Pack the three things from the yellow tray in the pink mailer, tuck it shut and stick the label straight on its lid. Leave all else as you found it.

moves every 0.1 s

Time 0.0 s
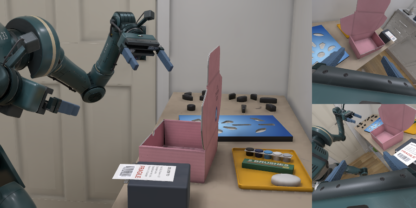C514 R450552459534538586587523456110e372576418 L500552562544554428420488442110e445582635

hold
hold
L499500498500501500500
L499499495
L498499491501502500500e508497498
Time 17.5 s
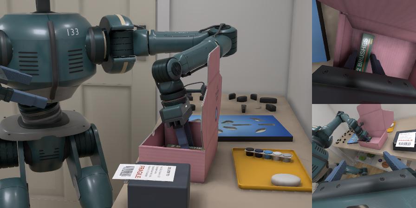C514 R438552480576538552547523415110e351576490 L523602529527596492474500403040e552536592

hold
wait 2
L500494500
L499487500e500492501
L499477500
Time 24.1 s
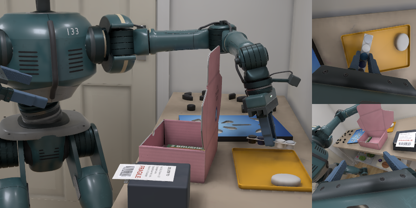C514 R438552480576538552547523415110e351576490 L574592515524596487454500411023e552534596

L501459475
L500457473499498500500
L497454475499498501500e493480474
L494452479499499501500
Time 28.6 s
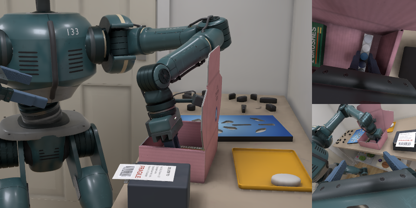C514 R438552480576538552547523415110e351576490 L515601497527596493474500403023e541529560

L499505500500500500509
hold
hold
hold
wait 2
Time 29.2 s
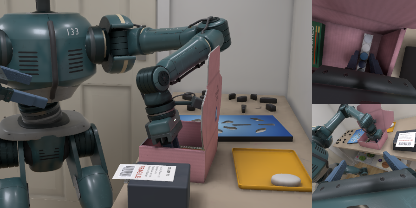C514 R438552480576538552547523415110e351576490 L515602497527596493474500403032e541529560

L500494500
L500486500
L500474501e500487504
L500464502e500480507
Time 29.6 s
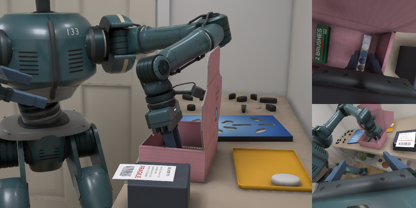C514 R438552480576538552547523415110e351576490 L515594497527596493474500403032e541526561

L499455503
L498449504
L498447504
L499447503500502499540
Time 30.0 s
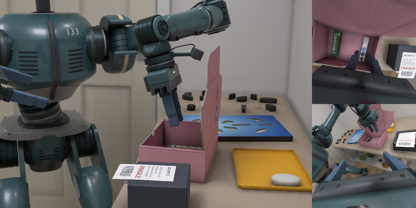C514 R438552480576538552547523415110e351576490 L514572499527596493474500403032e541517564

L500447502500505499540
L502447501500508499540
L505448499499512499534
L509449497498515498500e496481510
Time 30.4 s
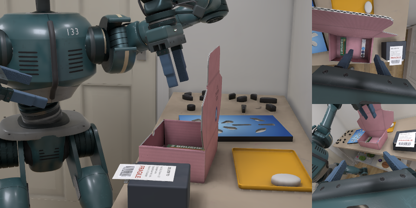C514 R438552480576538552547523415110e351576490 L516548499527596487460499408067e539509568

L516452493499516498500
L522456490499516498500
L530465486498517498500
L536474483498517498500
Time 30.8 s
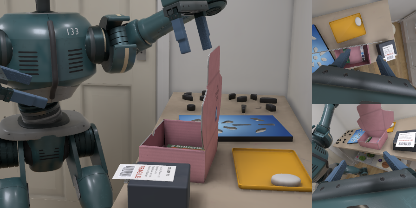C514 R438552480576538552547523415110e351576490 L527531494525594479438499421079e538504571

L541487481498517498500
L543500480498517498500
L542515483497517499500
L539527486496518499500
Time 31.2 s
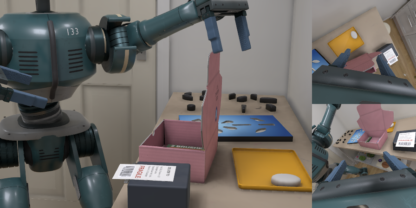C514 R438552480576538552547523415110e351576490 L545533487520593470420497440079e541508571

L533536489496518498500
L528542492496518498500
L524546495496519499500
L522547496496519499500e511523514
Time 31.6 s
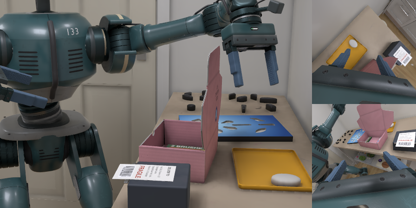C514 R438552480576538552547523415110e351576490 L557552484512591460407497465079e547520577

L520548495496518498500
L519548494496518498500
L520547493496518499500
L522545492496518499500
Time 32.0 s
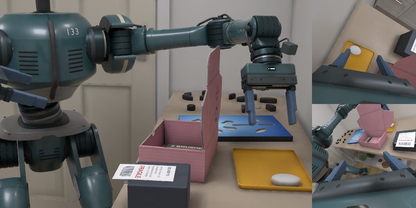C514 R438552480576538552547523415110e351576490 L565570481504589454401498488079e549530580

L520540491497516499500
L518533491497513498500
L514523493498509499500
L509515495499505499500
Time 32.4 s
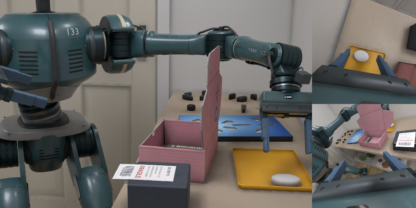C514 R438552480576538552547523415110e351576490 L573585478495587451400499508079e549537575

L504506497
hold
hold
hold
